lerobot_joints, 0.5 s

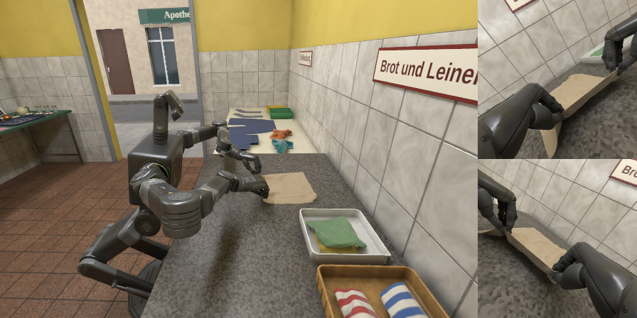R joints 123 58 -117 137 -156 46 -86, 489 -107 51, 37 30 -88, 84 30 46, 0, tips 13 42 124, 21 49 125, 5 49 126, -13 47 122, -28 49 109. L joints 101 49 -92 137 26 -67 89, 488 70 51, 40 -26 -88, -86 21 -46, 0, tips 15 -42 125, 22 -51 126, 6 -48 126, -12 -47 122, -28 -48 109. Torso joints 170. Base. Camera 382 -972 604, 1 91 -41, 100 -3 -3
{"right_j1.pos": 123.3, "right_j2.pos": 57.6, "right_j3.pos": -117.2, "right_j4.pos": 136.5, "right_j5.pos": -155.5, "right_j6.pos": 46.4, "right_j7.pos": -85.8, "right_grip.pos": 0, "right_thumb_x.pos": 13.3, "right_thumb_y.pos": 42.0, "right_thumb_z.pos": 124.1, "right_index_x.pos": 21.4, "right_index_y.pos": 48.5, "right_index_z.pos": 125.1, "right_middle_x.pos": 5.3, "right_middle_y.pos": 49.3, "right_middle_z.pos": 126.2, "right_ring_x.pos": -12.5, "right_ring_y.pos": 47.1, "right_ring_z.pos": 121.8, "right_little_x.pos": -27.8, "right_little_y.pos": 49.0, "right_little_z.pos": 109.2, "left_j1.pos": 100.8, "left_j2.pos": 49.4, "left_j3.pos": -91.8, "left_j4.pos": 137.0, "left_j5.pos": 26.0, "left_j6.pos": -67.4, "left_j7.pos": 89.2, "left_grip.pos": 0, "left_thumb_x.pos": 15.4, "left_thumb_y.pos": -41.7, "left_thumb_z.pos": 124.7, "left_index_x.pos": 22.4, "left_index_y.pos": -51.0, "left_index_z.pos": 125.9, "left_middle_x.pos": 6.0, "left_middle_y.pos": -47.6, "left_middle_z.pos": 125.9, "left_ring_x.pos": -12.4, "left_ring_y.pos": -46.7, "left_ring_z.pos": 121.5, "left_little_x.pos": -28.0, "left_little_y.pos": -48.5, "left_little_z.pos": 109.3, "t1.pos": 170.3, "forward.pos": 0.0, "left.pos": 0.0, "turn_left.pos": 0.0}

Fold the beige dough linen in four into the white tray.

{"right_j1.pos": 121.8, "right_j2.pos": 59.7, "right_j3.pos": -118.0, "right_j4.pos": 139.9, "right_j5.pos": -157.1, "right_j6.pos": 47.8, "right_j7.pos": -85.9, "right_grip.pos": 0, "right_thumb_x.pos": 19.8, "right_thumb_y.pos": 76.2, "right_thumb_z.pos": 105.7, "right_index_x.pos": 18.6, "right_index_y.pos": 28.9, "right_index_z.pos": 115.7, "right_middle_x.pos": 4.7, "right_middle_y.pos": 36.8, "right_middle_z.pos": 119.6, "right_ring_x.pos": -12.5, "right_ring_y.pos": 47.4, "right_ring_z.pos": 121.8, "right_little_x.pos": -27.6, "right_little_y.pos": 49.2, "right_little_z.pos": 109.1, "left_j1.pos": 99.0, "left_j2.pos": 48.5, "left_j3.pos": -92.7, "left_j4.pos": 139.9, "left_j5.pos": 24.3, "left_j6.pos": -70.8, "left_j7.pos": 91.1, "left_grip.pos": 0, "left_thumb_x.pos": 20.0, "left_thumb_y.pos": -77.3, "left_thumb_z.pos": 105.0, "left_index_x.pos": 18.4, "left_index_y.pos": -28.8, "left_index_z.pos": 115.1, "left_middle_x.pos": 5.6, "left_middle_y.pos": -37.6, "left_middle_z.pos": 119.4, "left_ring_x.pos": -12.4, "left_ring_y.pos": -46.7, "left_ring_z.pos": 121.5, "left_little_x.pos": -27.9, "left_little_y.pos": -49.2, "left_little_z.pos": 109.3, "t1.pos": 171.1, "forward.pos": -0.1, "left.pos": 0.1, "turn_left.pos": 0.0}
